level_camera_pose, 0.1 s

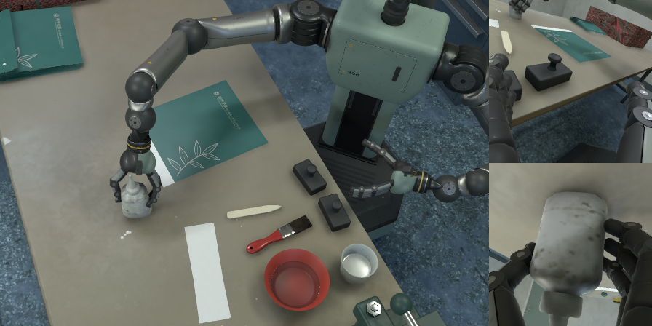R -233 1360 779, -10 86 -50, 97 19 12, 70, tips 0 -44 145, 23 44 147, 0 44 147, -23 34 147. L 387 1330 872, -95 7 30, 28 -26 93, 126, tips 0 76 145, 23 -74 147, 0 -74 147, -23 -74 147. Camera 1425, 4 83 55, 100 -5 0
R442840445490586450597519512070t500500500i500500500m500500500r500500500 L597833468405507530528474593126t500500500i500500500m500500500r500500500

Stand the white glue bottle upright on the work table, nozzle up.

R442840445490586451597519512055t500510499i500497500m500494500r500492499
